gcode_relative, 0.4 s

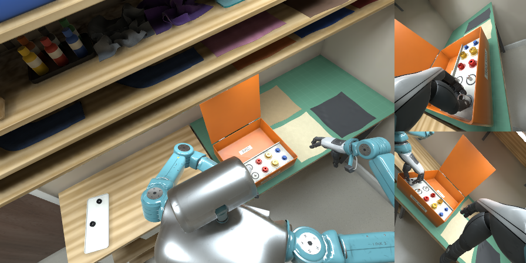R 471 -327 262, 0 0 -100, 63 78 0, 96, tips 15 -12 123, 21 106 124, 4 106 125. L 351 -25 85, 0 0 -100, -100 6 0, 12, tips 15 -32 124, 21 -58 126, 4 -60 125. Base. Camera -56 -77 1178, 48 29 -83, 29 -94 -16

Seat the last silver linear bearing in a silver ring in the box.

T2 G91 G1 X-0.4 Y-0.3 Z-7.4 A0.0 B0.0 C0.0 S0.4
